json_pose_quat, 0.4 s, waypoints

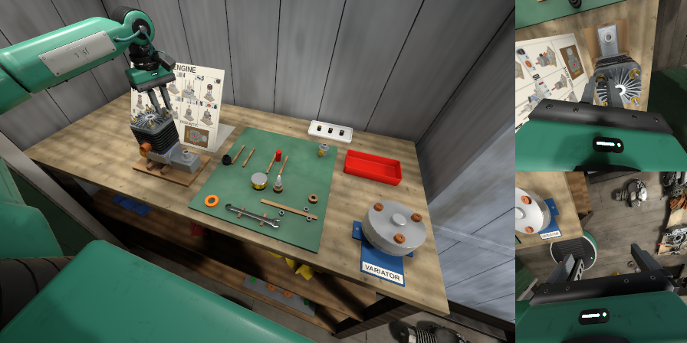R 397 -423 254, 0 0 -100, 0 -100 0, 110. L 558 513 220, 0 -1 -100, -93 36 0, 22. Base. Head 22 46. Camera 128 30 547, 64 26 -73, 37 -93 0
{"right": {"position": [0.397, -0.423, 0.254], "rotation": [0.000, -1.000, 0.000, 0.001], "gripper": 0.110}, "left": {"position": [0.558, 0.513, 0.220], "rotation": [0.003, 0.567, -0.824, 0.003], "gripper": 0.022}, "base": [0.000, 0.000, 0.000], "head": [0.381, 0.810]}

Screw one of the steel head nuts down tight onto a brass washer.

{"left": {"position": [0.557, 0.513, 0.220], "rotation": [0.005, 0.867, -0.498, 0.000]}, "head": [0.379, 0.810]}
